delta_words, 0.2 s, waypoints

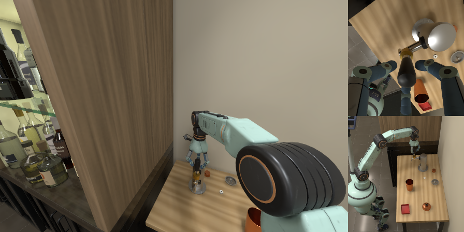R 124 444 491, 0 100 -1, 98 0 20, 38, tips 0 -27 147, 24 13 147, -24 14 147. Camera 727, 0 34 94, 100 0 0

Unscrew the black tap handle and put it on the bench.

R right 0 close 9t500505500i496498500m504498500
